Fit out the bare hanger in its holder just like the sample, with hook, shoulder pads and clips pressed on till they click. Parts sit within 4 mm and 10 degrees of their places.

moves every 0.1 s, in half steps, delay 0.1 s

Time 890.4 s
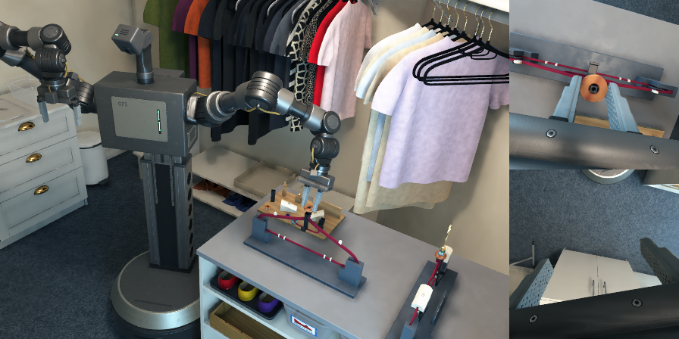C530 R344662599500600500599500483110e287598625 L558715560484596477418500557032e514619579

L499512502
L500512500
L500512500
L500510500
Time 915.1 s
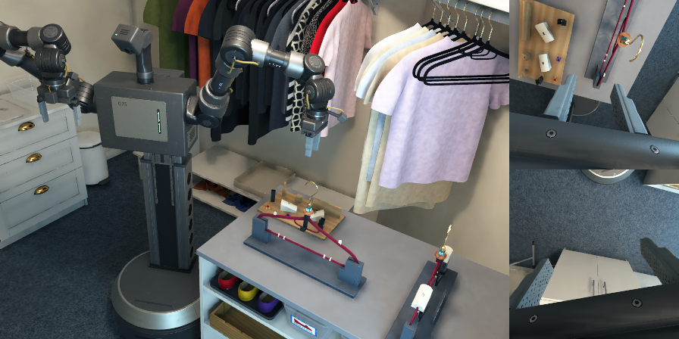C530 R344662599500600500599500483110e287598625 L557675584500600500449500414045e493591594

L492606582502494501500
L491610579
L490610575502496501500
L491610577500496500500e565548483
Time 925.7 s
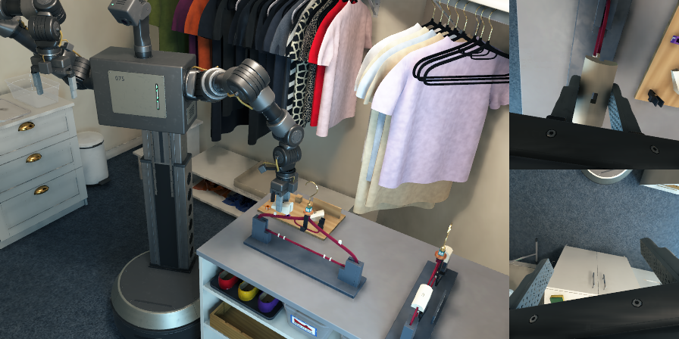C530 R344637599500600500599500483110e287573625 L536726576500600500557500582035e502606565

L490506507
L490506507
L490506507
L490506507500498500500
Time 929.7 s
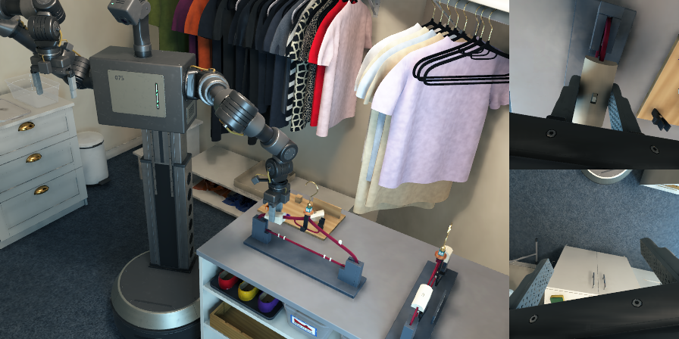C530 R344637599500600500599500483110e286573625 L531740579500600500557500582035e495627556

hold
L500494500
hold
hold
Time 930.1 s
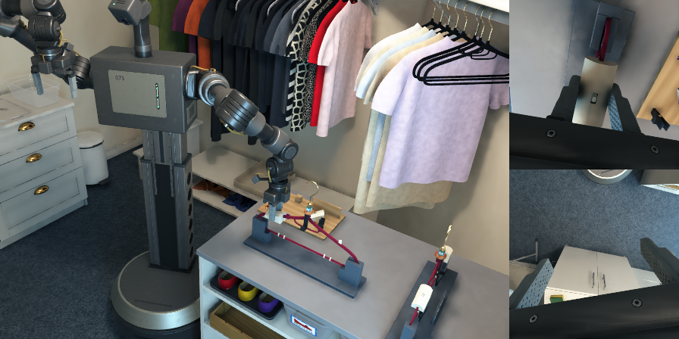C530 R344637599500600500599500483110e286573624 L531739579500600500557500582035e494626556

R500502500
hold
hold
L500502500
L500504500500500500517
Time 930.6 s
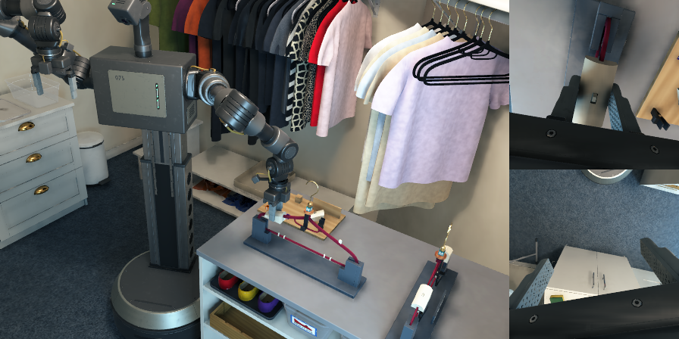C530 R344637599500600500599500483110e286573624 L531739579500600500557500582035e494626556

hold
hold
hold
hold
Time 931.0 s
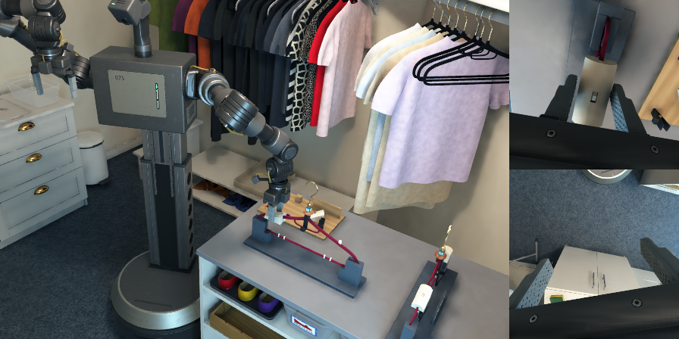C530 R344638599500600500599500483110e286573624 L531739579500600500557500582052e495626556

hold
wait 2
L500484500
L499466502500498500500
L502450505500492500500
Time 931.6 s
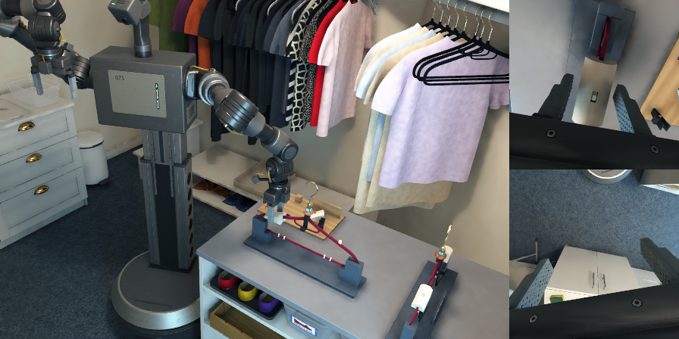C530 R344638599500600500599500483110e286573624 L532738579500600500557500582052e494624556

L508444510500486500500
L526444525500480500500
L546452543500472500500e547456528
L569470562502468501500e577472539
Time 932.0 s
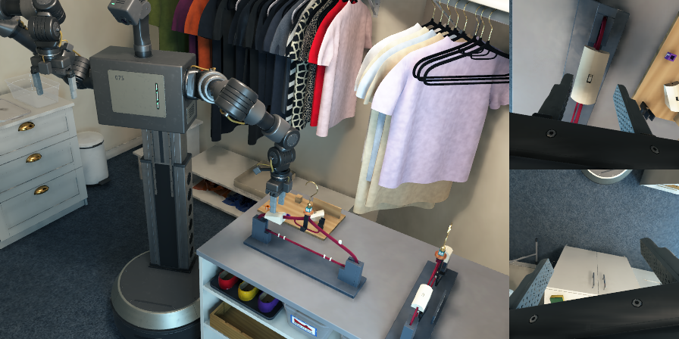C530 R344638599500600500599500483110e286573624 L535727582500600500547500588052e498614560

L583492575502466501500
L591514585503466499500
L595532591501468498500
L590550587501474498500
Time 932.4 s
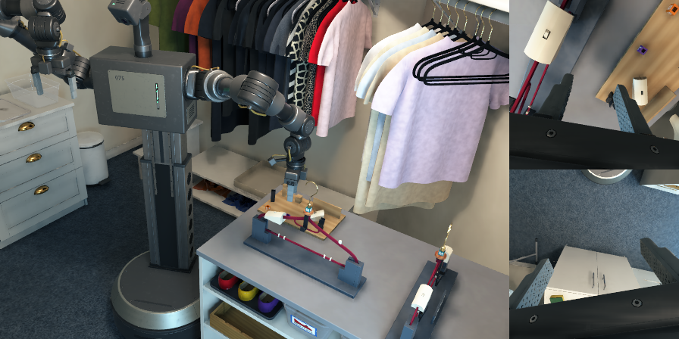C530 R344638599500600500599500483110e286573624 L551726597500600501525499597052e518617569

L587560585500478500500
L582568581500480500500e599558578
L579574577498480499500
L568578568499480497500
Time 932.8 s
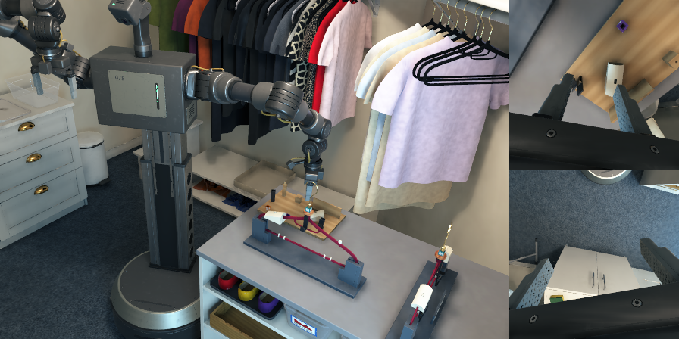C530 R344637599500600500599500483110e286573624 L569738614499600501510499599052e538629584

L554576555499484497500
L535564534499488497500
L519546515500492500500
L505524504500494500500
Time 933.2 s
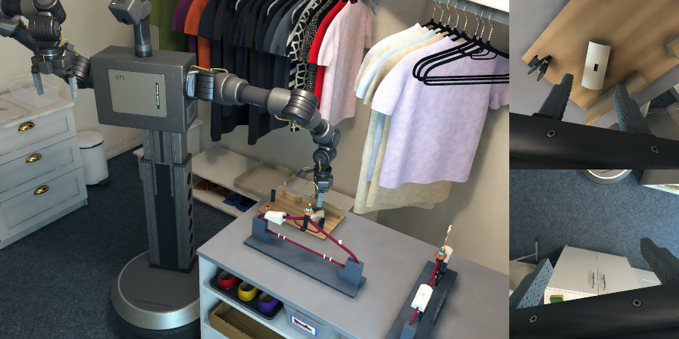C530 R345637599500600500599500483110e286573624 L579753624500600500499500600052e547638596

hold
L498500499
hold
hold
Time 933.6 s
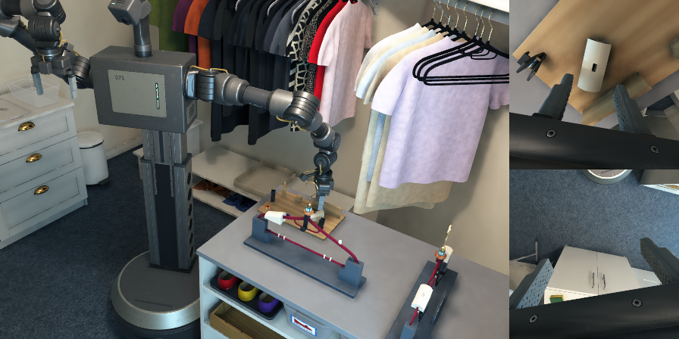C530 R344638599500600500599500483110e286573624 L579755624500600500497500600052e548639597

L498482499500502500500
L495462496
L489442482501506498500
L476436465503508499500e460456447
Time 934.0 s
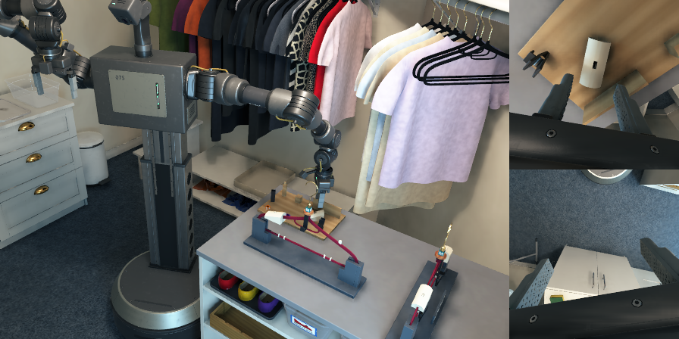C530 R345637599500600500599500483110e286573624 L578749623500600500499500600052e545635593

L464440444503510499500e450452440
L455454434502512501500
L456482436502512501500
L460510447499514502500
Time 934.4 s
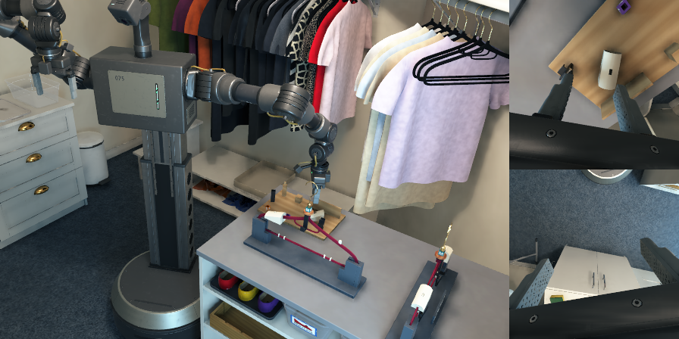C530 R344638599500600500599500483110e286573624 L570739611501600502507498600052e535628581

L472534465497514501500
L485542484497514501500
L498540504497514501500
L507532514500512500500
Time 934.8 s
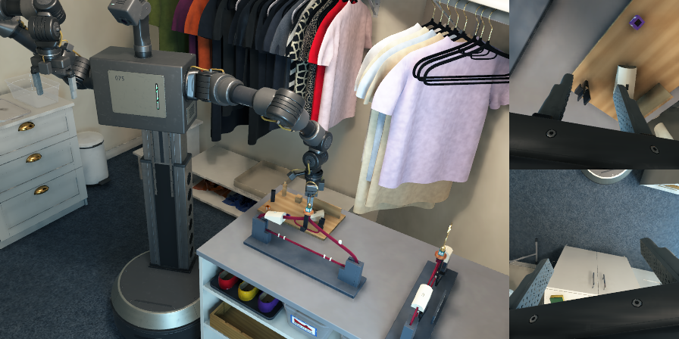C530 R344638599500600500599500483110e286573624 L566747606500600500517500599052e533632579

L507518514500506500500
hold
hold
hold
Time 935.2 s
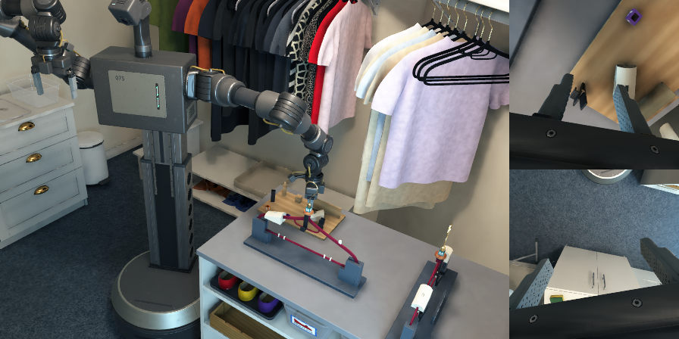C530 R344638599500600500599500483110e286573624 L567749608500600500520500598052e535635580

hold
B501500501
B507500511
B519500529
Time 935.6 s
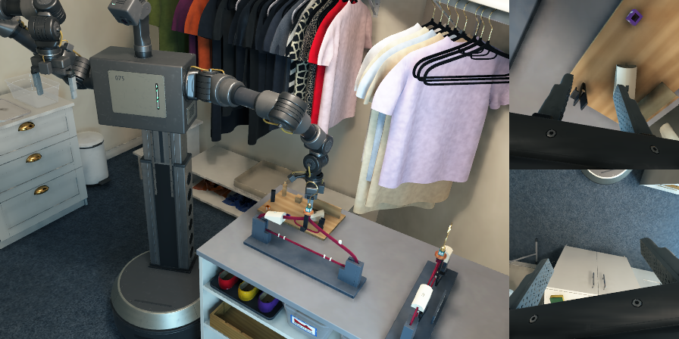C530 R345637598500600500599500484110e287573623 L568749609500600500519500598052e535635580

R501500494 L502500501 B531501547
B538502558
B538502557
B532502547
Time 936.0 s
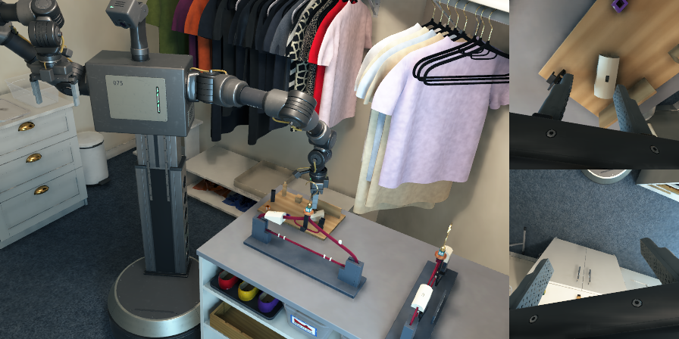C530 R355638574500600500600500499110e294573591 L574749619500600501504499600052e547635587

B519501528
hold
R492496518 L495494506
hold
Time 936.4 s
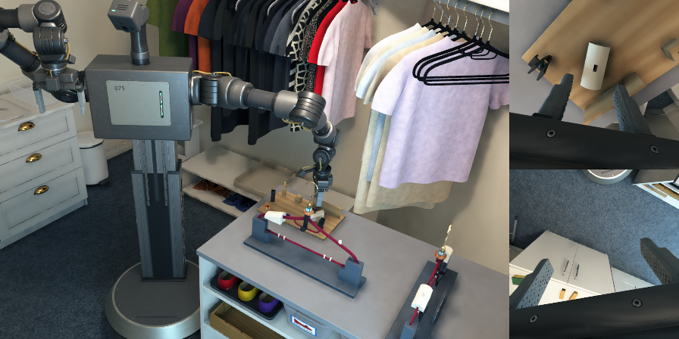C530 R360637568500600500600500504110e298573581 L576749623500600500499500600052e550635589

hold
hold
hold
hold
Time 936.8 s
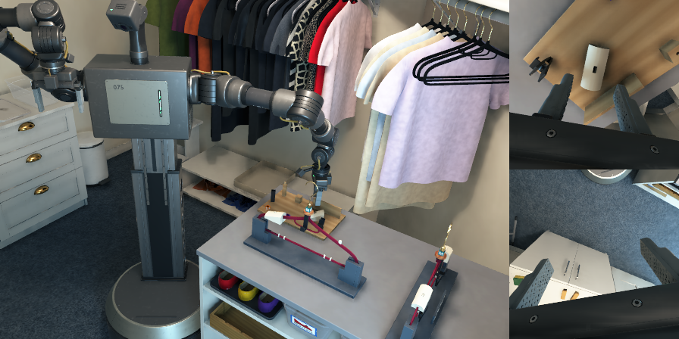C530 R360638567500600500600500504110e298573581 L576749622500600500499500600052e550635589

hold
hold
hold
hold
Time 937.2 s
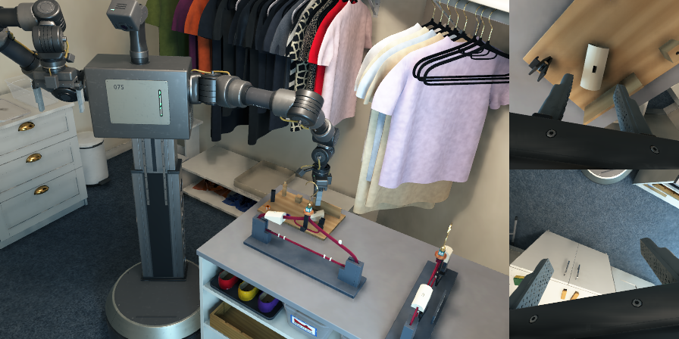C530 R359637568500600500600500504110e298573581 L576749623500600500499500600052e550635589

L505490498
L509478500
L516476498
L520486494
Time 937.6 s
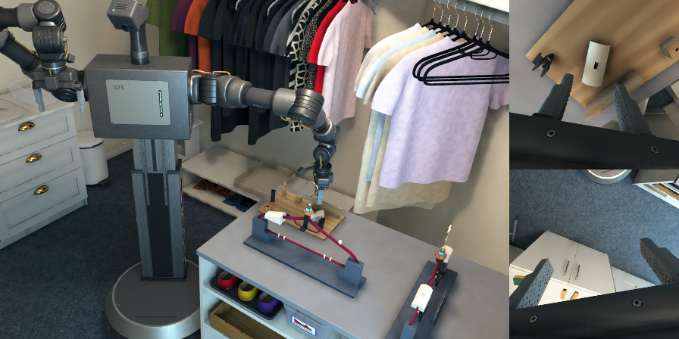C530 R360637568500600500600500504110e298573581 L578746623500600500499500600052e549633588

L523504493
L516522494
L502536501
L485542504
